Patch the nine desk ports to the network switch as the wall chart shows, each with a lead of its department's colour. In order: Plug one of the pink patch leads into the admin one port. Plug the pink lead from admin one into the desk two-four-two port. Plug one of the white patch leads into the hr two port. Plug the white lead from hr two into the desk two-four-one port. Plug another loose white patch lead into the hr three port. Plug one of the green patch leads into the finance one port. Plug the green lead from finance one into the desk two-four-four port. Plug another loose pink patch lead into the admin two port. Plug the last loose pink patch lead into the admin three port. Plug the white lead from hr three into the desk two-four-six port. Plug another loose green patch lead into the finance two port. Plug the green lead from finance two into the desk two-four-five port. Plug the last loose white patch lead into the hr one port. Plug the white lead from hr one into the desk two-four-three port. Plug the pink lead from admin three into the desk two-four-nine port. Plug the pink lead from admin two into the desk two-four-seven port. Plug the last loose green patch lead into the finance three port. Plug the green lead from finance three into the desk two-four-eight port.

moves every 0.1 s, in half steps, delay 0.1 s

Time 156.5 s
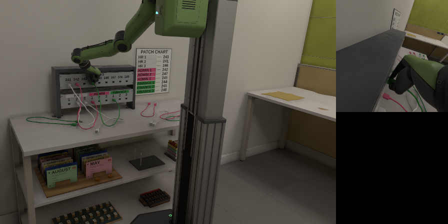C517 R394597691483594531582497557002t510536622i515560626m507545563r490543556e447529642

R497500502503500500500t507523490i506470486
R508502494504502499500t503508498i502489497
R510502493504500499500t499500500i500501500
Rt499499500i500503500
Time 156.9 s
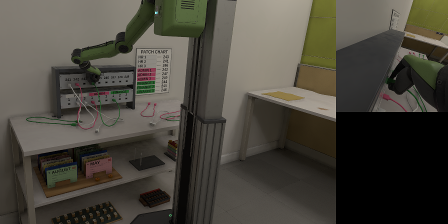C517 R395597691483593533583495556004t511534623i516561627m507545563r490543556e449530643

Rt498498500i499503500
Rt499497499i499504499
Rt501494500i499506499m500498503r500498504
Rt504493500i500504499m500499507r500499505
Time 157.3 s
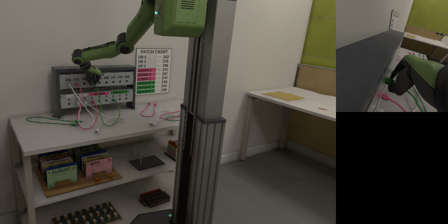C517 R396597690483593533582495556009t510531623i515564626m507545563r490543556e450531643

Rt504496501i500501500m500499505r500499505
R500496497t503497501i500502500m500500503r500499505
R504482489503502498500m499500502r500499504
R510466480508502497500r500499504
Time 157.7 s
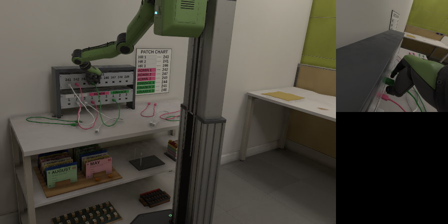C517 R396596689484593534583494556017t514524624i515569626m507543569r490541564e451531644

R521452474512498496500m500500502
R532446476514494495500m500500502
R554454492519482495500m500500502
R574466511524470495500m500500502
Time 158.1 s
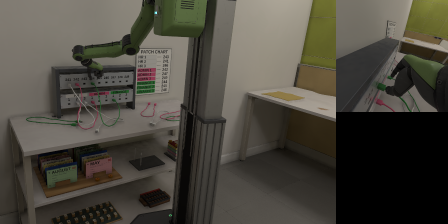C517 R400586685485590541581487558017t514524624i515570626m506543571r490540566e457532647

R591478526524462492500m500500502
R595482536523458487500
R591486536521456484500m500501502
R583486532517454479500
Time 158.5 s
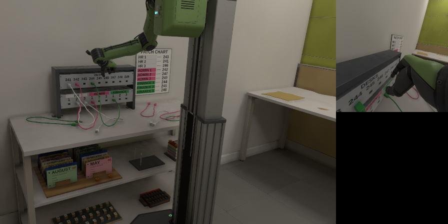C517 R419581692478583551560471574017t514524624i515570626m506543573r490541566e479527663

R577488529513454475500
R573488527511456472500
R565490526509464473500
R554492522508472474500
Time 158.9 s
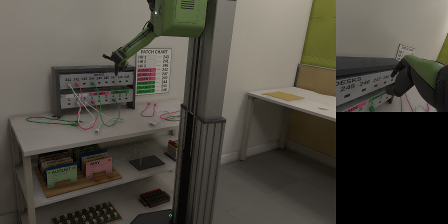C517 R435578698475582551526455585018t514524624i515570626m506544574r490541566e490508677

R542496516507480477500
R530498510504484482500
R516498505502492489500
hold
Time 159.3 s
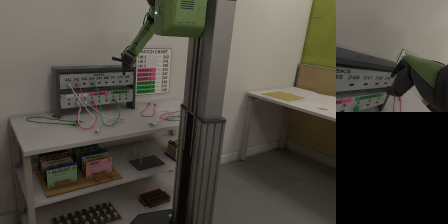C517 R443577701480584551506449586018t514524624i515570626m506544574r490541566e488495681

hold
hold
R500500500500500500500 B498500501
B492500503
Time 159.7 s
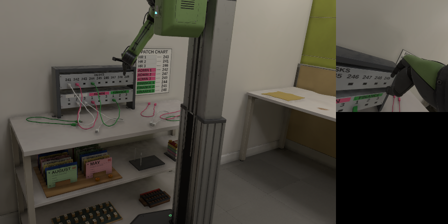C517 R443577701481584551506449586018t514524624i515570626m506544574r490541566e488494681

B484500507
B475500512
B467499516
B459499520
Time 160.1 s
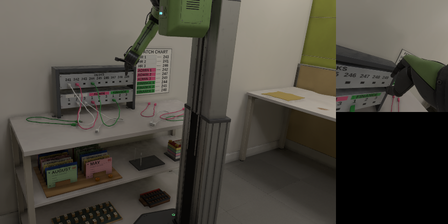C517 R447578701480584551504449586018t514524624i515570626m506544574r490541566e492494683

B452499522
B446499524
B440498527
B436498529
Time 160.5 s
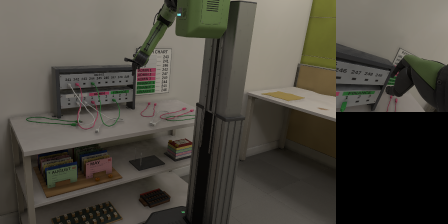C517 R458577703476584549498449586018t514524624i515570626m506544574r490541566e503494688

B432498530
B430498531
R500500500 B428498532
B427498532
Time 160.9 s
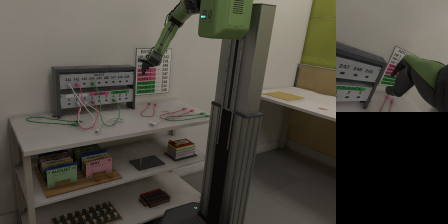C517 R474577708471584546489449585018t514524624i515570626m506544574r490541566e522494698

B427498533
B430498532
B433498531
B437498529
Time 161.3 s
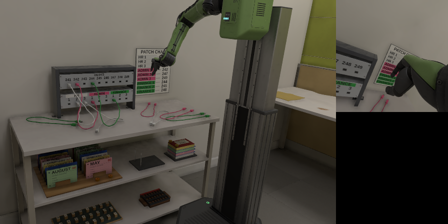C517 R489577715467584543481449584018t514524624i515570626m506544574r490541566e537494709

B441498527
B446498523
B452499520
B459499517
